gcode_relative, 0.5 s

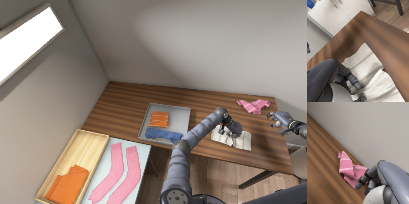R 647 -266 84, 28 15 -95, 91 27 31, 17, tips 15 24 124, 15 69 125, 6 43 74, -10 40 66, -22 39 59. L 550 -62 14, 1 0 -100, 15 99 0, 3, tips 16 -35 122, 16 -61 123, 7 -43 71, -10 -40 63, -21 -39 57. Base. Camera 54 213 972, 58 24 -78, 21 -97 -14

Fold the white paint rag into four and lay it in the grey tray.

T1 G91 G1 X0.0 Y0.0 Z0.0 A0.0 B0.0 C0.0 S17.2
T2 G91 G1 X-0.3 Y0.1 Z-2.0 A0.0 B0.0 C0.0 S0.0
T2 M100 (thumb) -0.9 4.6 2.6
T2 M100 (index) -1.1 -3.8 2.4
T2 M100 (middle) 0.1 -0.2 -5.5
T2 M100 (ring) 0.0 0.1 -4.0
T2 M100 (little) -0.3 -0.5 -3.6
